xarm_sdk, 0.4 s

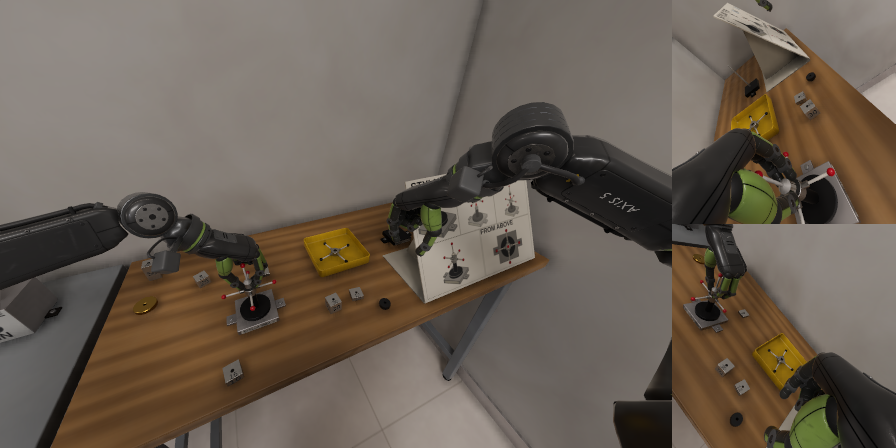R 389 -242 1079, 0 0 -100, 89 45 0, 20, tips 15 22 124, 15 72 126, 6 43 74, -10 40 66, -21 39 59. L 483 66 963, 0 0 -100, -24 97 0, 11, tips 14 -33 124, 23 -59 125, 6 -59 125, -10 -43 56, -22 -42 51. Base. Camera 108 -25 1341, 80 -22 -56, -27 -96 0
right.set_servo_cartesian([389.1, -242.1, 1078.7, -179.9, 0.2, 116.8])
right.set_gripper_position(180)
right.move_thumb(15.4, 22.3, 124.3)
right.move_index(15.3, 72.1, 125.8)
right.move_middle(6.2, 43.1, 74.0)
right.move_ring(-9.9, 40.2, 65.9)
right.move_little(-21.3, 39.3, 59.2)
left.set_servo_cartesian([482.6, 65.8, 963.4, 180.0, -0.1, -166.4])
left.set_gripper_position(95)
left.move_thumb(14.5, -33.4, 124.0)
left.move_index(23.5, -58.6, 125.1)
left.move_middle(5.8, -59.5, 125.1)
left.move_ring(-9.9, -43.2, 56.0)
left.move_little(-21.9, -41.5, 51.0)
base.move(0.0, 0.0, 0.0)

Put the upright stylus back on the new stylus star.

right.set_servo_cartesian([388.8, -241.8, 1078.8, -179.9, 0.2, 116.8])
right.set_gripper_position(181)
right.move_thumb(15.3, 22.4, 124.3)
right.move_index(15.2, 71.7, 125.8)
right.move_middle(6.0, 43.0, 73.9)
right.move_ring(-10.0, 40.2, 65.4)
right.move_little(-21.1, 39.3, 59.2)
left.set_servo_cartesian([482.3, 66.5, 964.5, 179.9, -0.2, -153.5])
left.set_gripper_position(178)
left.move_thumb(14.7, -29.0, 124.0)
left.move_index(23.5, -64.4, 125.2)
left.move_middle(5.8, -64.0, 125.2)
left.move_ring(-10.0, -42.9, 56.4)
left.move_little(-21.3, -40.9, 51.7)
base.move(0.1, -0.1, 0.0)
